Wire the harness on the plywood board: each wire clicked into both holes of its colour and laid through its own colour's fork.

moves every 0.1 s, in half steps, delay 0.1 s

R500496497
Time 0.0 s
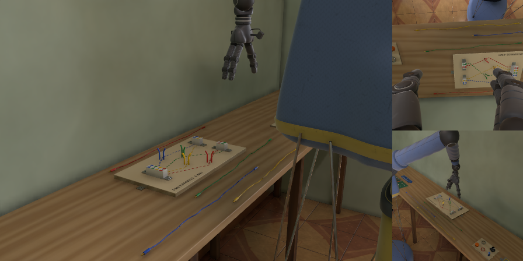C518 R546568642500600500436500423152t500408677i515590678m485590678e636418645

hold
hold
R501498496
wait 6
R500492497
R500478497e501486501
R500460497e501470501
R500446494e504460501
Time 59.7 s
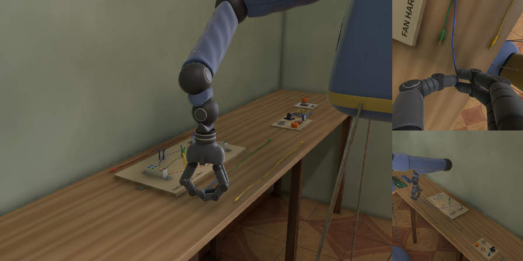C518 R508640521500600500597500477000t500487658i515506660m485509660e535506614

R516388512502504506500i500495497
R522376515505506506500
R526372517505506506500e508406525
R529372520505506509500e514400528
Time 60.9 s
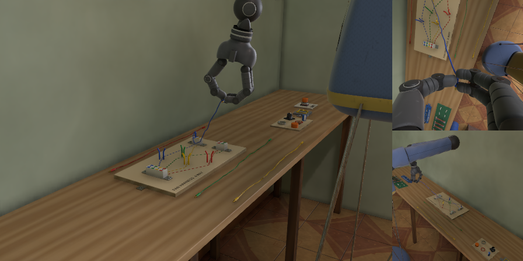C518 R522569537479597508590522464000t500487658i515505659m485509660e547448629

R379496514505508512500e491422463
R372514506503508513500e477446453
R372518504502508514500e475494469
R376520505503508516500e473526481
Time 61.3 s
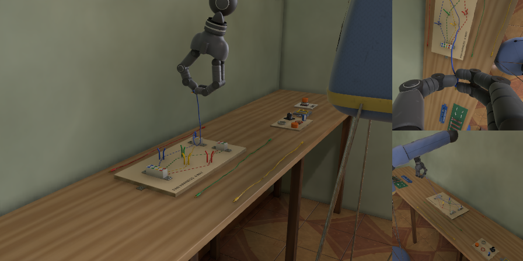C518 R499566541472595513586531459000t500487658i515505659m485509660e545435622

R376520511503508516500e473538484
R376522508500508516500e473540484
R372522506500508516500e470540478
R376522505502506514500e469542477
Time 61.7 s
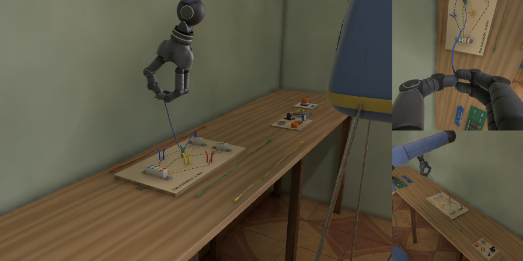C518 R472570544464592516580539454000t500487658i515505659m485509660e539440617

R379520503503506513500e470556481
R382520506503506513500e473562484
R381522507501504513500e470556476
R379528505501504510500e468550467
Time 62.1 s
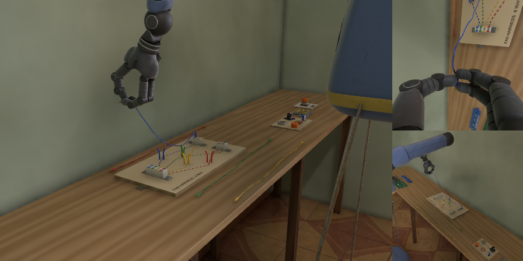C518 R446574545458589519574546451000t500487658i515505659m485509660e532450612

R385542497499502508500e462556457
R402564486498502504500
R431584476497500500500
R457598469496498496500
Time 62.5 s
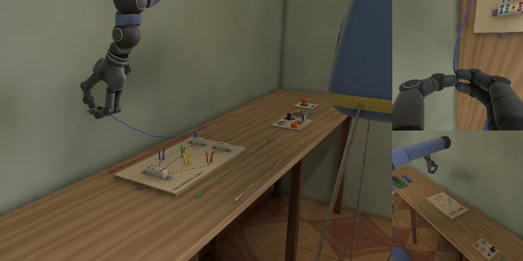C518 R422583546455587520571548449000t500487658i515505659m485509660e524460603

R472606469496498493500
R482608471498498491500
R489606475502498490500e474574443
R493602480504500489500e474570435
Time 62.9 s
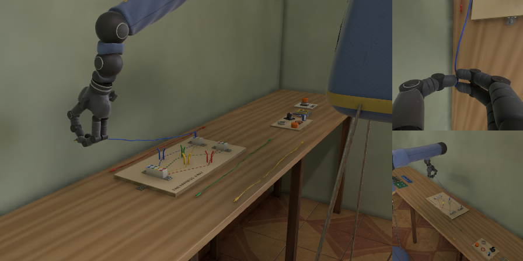C518 R415605540460590517574543448000t500487658i515505659m485509660e518477593

R494598484504500489500e478576436
R495598488504498489500e484576440
R499596493503498492500
R502590496502500496500e497582457
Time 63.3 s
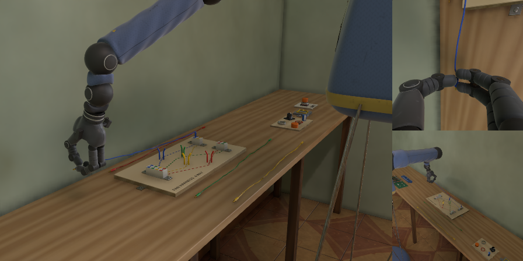C518 R413626538468593519578537450000t500487658i515505659m485509660e514491580

R503590500502500496500e508596466
R512576513502500496500e512580484
R536542543
R554500570498504504500
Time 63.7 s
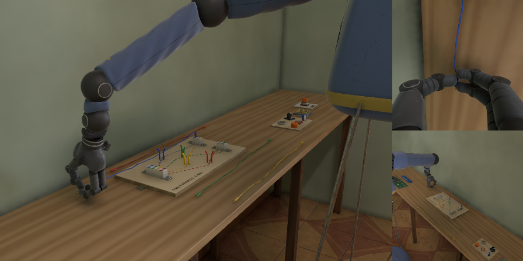C518 R414645538473594520580534450000t500487658i515505659m485509660e515507574

R563476577494512508500
R561468566485526513500
R550466544472546525500
R537466526461562534500e584528626
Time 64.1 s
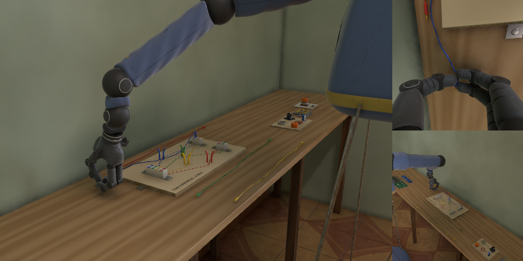C518 R425643553469593519573536442000t500487658i515505659m485509660e523505596

R530470516455568537500e591540615
R525470513451568535500
R523472511448566532500
R522474510446564532500
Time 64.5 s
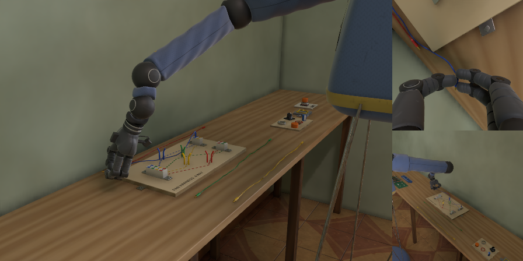C518 R432637557453588509529525408000t500487658i515505659m485509660e542512620

R521476508441562530500
R521478508439562530500e611574559
R521478508436560527500
R519478507435558526500
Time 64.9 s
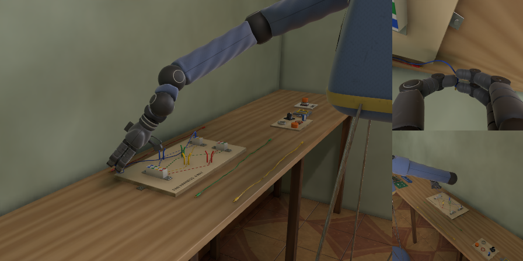C518 R436632560438578501481487403000t500487658i515505659m485509660e564527635

R519478507431556524500
R518478508429554523500e607580515
R519480510428554521500e600578505
R519480507425552521500e595576496
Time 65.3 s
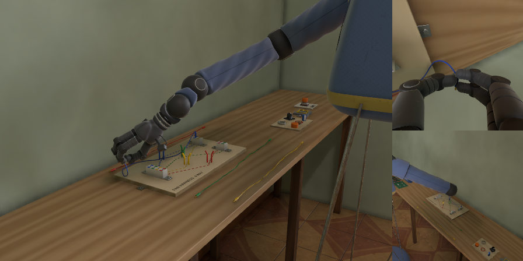C518 R440627562425566495452441435000t500487658i515505659m485509660e586543641

R519482507424550519500e594576489
R519480507421548519500e590576481
R521482508421546519500e585574475
R521484508420544518500e583572470
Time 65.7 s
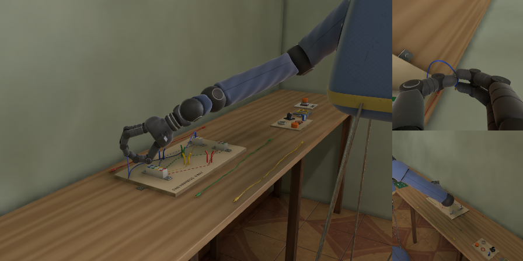C518 R444623565415552492448415496000t500487658i515505659m485509660e605558639

R523486511418542516500e581568465
R526490512415540516500e579566459
R529494512415536516500e576564456
R529500512415534516500e575562452
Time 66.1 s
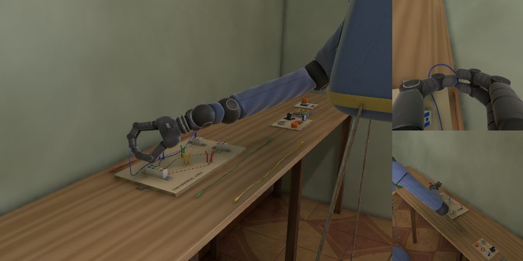C518 R449619568408538493465427559000t500487658i515505659m485509660e621571633

R530504513413534516500e573560446
R535508515411532517500e572558442
R537512515411530517500e570556441
R539514517418526516500
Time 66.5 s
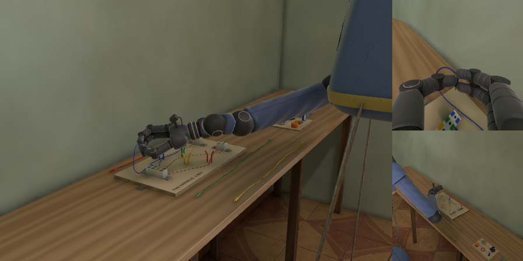C518 R455619571403525496490475596000t500487658i515505659m485509660e637583623

R535514515433520514500
R526510512451514511500
R514506504
R504502499494502502500
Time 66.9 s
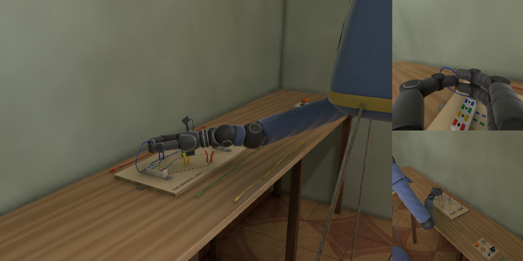C518 R462622575401515501504524597000t500487658i515505659m485509660e648591613

hold
hold
R500494500520514498500e491510484
R500490503541526495500
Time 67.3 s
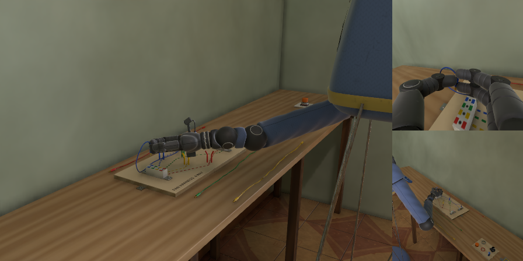C518 R463622575401514501505527596000t500487658i515505659m485509660e649592612

R500488503552532492500
R500492506550534490500
R500510506536526492500e471530449
R501526507520514496500
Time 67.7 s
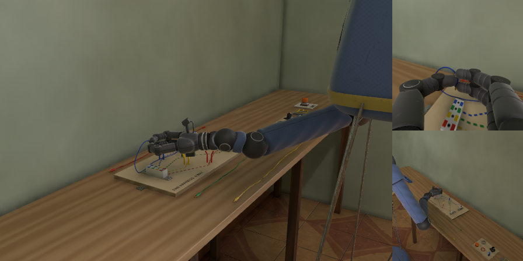C518 R463621578404514525524495597000t500487658i515505659m485509660e644598602

R499520508
hold
hold
hold
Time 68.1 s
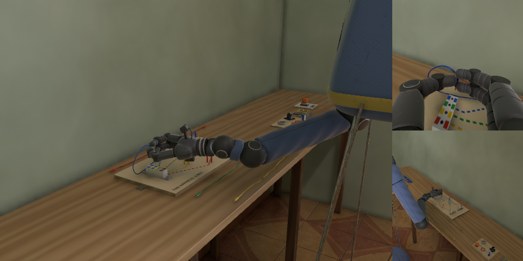C518 R463625580406514531530487595000t500487658i515505659m485509660e642600598

hold
R500512497
R500526497
R500532497499502501500
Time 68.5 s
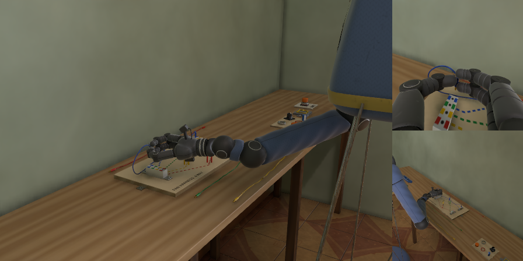C518 R463626579406514532530486594000t500487658i515505659m485509660e642600598

R499528496
R499516496497500500500
R500504497
hold
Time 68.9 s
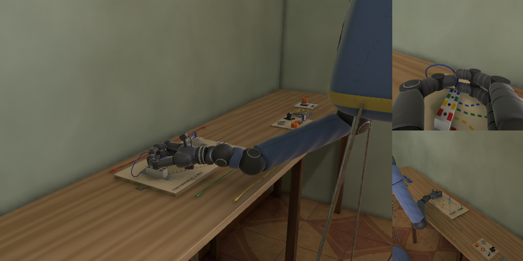C518 R462632579406514532530488594000t500487658i515505659m485509660e642602595

hold
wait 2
R501496499
hold
hold
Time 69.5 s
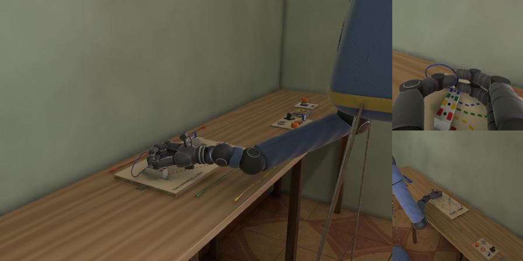C518 R462632579406514532530488595000t500487658i515505659m485509660e642601595

hold
R496506498
R493514498e489500502
R492514499
R493508501
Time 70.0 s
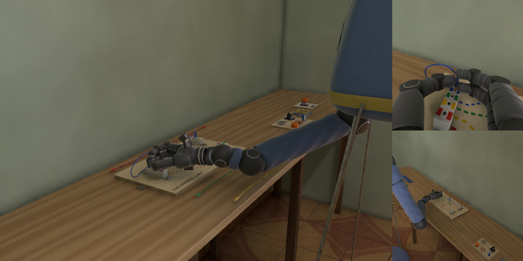C518 R462633579406514532530488595000t500487658i515505659m485509660e641602595

R494504500
R497504500
R499506499
R500506497
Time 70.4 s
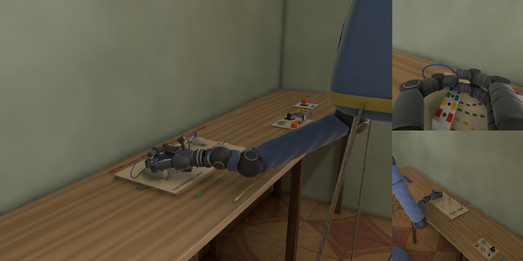C518 R461635580406514532530488595000t500487658i515505659m485509660e640602595

R506508498
R511510498
R509510498
R506510498
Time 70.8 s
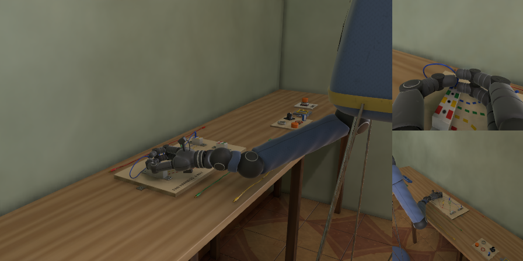C518 R461636580406514532530488595000t500487658i515505659m485509660e640602595

R506510498
hold
R504508499501500499500
hold
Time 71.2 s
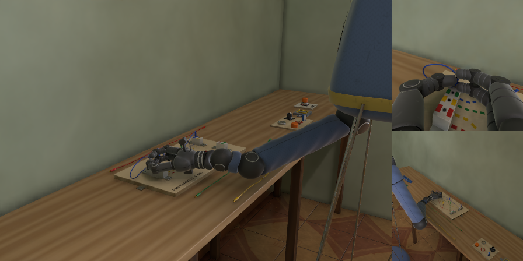C518 R461636580406514532530489595000t500487658i515505659m485508660e640602594

Rt500509495i500494497m500492496
R506510498t500513492i500491495m500489494
R506512498t500514491i500490494m500488493
R504514499
